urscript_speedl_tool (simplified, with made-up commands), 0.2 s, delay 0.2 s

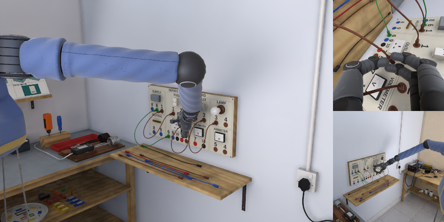R 79 540 1828, -12 52 84, -8 -85 52, 0, tips 0 -9 158, 15 14 161, -15 1 157. Base. Camera 1577, 0 24 97, 100 1 0

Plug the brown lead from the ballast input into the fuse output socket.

speedl(in_tool([0.047, 0.105, 0.050, -0.14, 0.13, 0.43]), a=5)
rq_move(255)
set_thumb([0.000, 0.000, 0.000])
set_index([0.000, 0.000, 0.000])
set_middle([0.000, 0.000, 0.000])
set_base([0.000, 0.000, 0.00])
